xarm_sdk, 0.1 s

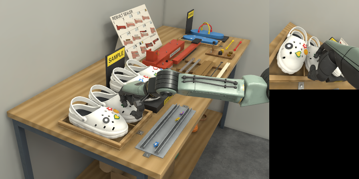R 646 218 51, 24 -11 -96, 93 -26 26, 20, tips 22 29 129, 22 83 134, 8 52 89, -14 48 79. Base. Camera 76 963 644, 52 -71 -47, -80 -60 2
arm.set_servo_cartesian([646.0, 217.8, 50.8, 164.9, 2.4, 73.9])
arm.set_gripper_position(144)
arm.move_thumb(22.3, 28.8, 129.2)
arm.move_index(22.2, 82.5, 133.6)
arm.move_middle(7.6, 52.3, 89.4)
arm.move_ring(-13.6, 48.4, 79.5)
base.move(0.0, 0.0, 0.0)

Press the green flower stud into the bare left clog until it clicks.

arm.set_servo_cartesian([644.1, 219.1, 56.6, 165.8, 2.5, 74.0])
arm.set_gripper_position(158)
arm.move_thumb(22.3, 28.7, 129.2)
arm.move_index(21.2, 87.5, 136.5)
arm.move_middle(7.5, 52.3, 88.8)
arm.move_ring(-13.6, 48.5, 79.3)
